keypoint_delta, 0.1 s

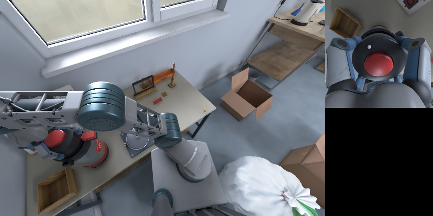R -422 465 145, 0 100 0, 89 0 45, 123, tips 0 -70 158, 71 0 158, 0 72 158, -72 0 158. Base. Camera 784, 0 84 54, 100 0 0

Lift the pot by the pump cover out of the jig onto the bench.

R502505500513499507486499493t500523500i463501497m500463498r538501497 B500500500
